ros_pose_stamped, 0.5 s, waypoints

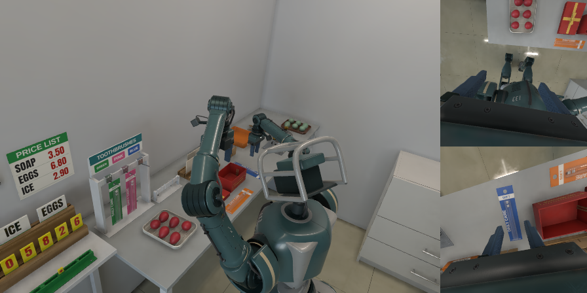R 550 -522 150, 1 0 -100, -10 99 0, 44. L 294 115 476, 0 0 -100, 0 -100 0, 110. Base. Camera -261 773 1040, 55 -67 -50, -74 -67 8
right_pose: {position: {x: 0.5501, y: -0.5224, z: 0.1499}, orientation: {x: -0.052, y: 0.999, z: 0.001, w: 0.003}}
right_gripper: {position: 0.0441}
left_pose: {position: {x: 0.2935, y: 0.1150, z: 0.4757}, orientation: {x: 1.000, y: 0.001, z: -0.002, w: 0.000}}
left_gripper: {position: 0.1100}
base: {forward: 0.0000, left: 0.0000, turn_left: 0.000}

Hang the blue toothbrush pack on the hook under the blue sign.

right_pose: {position: {x: 0.5509, y: -0.5208, z: 0.1504}, orientation: {x: -0.047, y: 0.999, z: 0.000, w: -0.001}}
left_pose: {position: {x: 0.2941, y: 0.1168, z: 0.4753}, orientation: {x: 1.000, y: 0.001, z: -0.002, w: 0.002}}
base: {forward: -0.0002, left: -0.0044, turn_left: -0.017}
